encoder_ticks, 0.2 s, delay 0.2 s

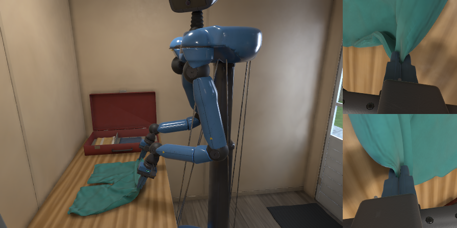R joints 1 -28 112 0 -58 -91, 353 -219 95, 44 -1 -90, 90 0 44, 5. L joints -33 -22 109 -15 -66 -54, 355 102 96, 43 0 -90, -90 0 -43, 5. Torso joints 837. Base. Camera 297 1166 785, -11 -96 -27, -99 12 -2
2057,1729,3328,2048,1385,1016,5,1677,1794,3290,1877,1303,1438,5,837,0,0,2048

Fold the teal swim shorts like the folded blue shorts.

2059,1683,3281,2045,1445,1017,0,1605,1754,3245,1860,1339,1530,0,837,0,0,2048
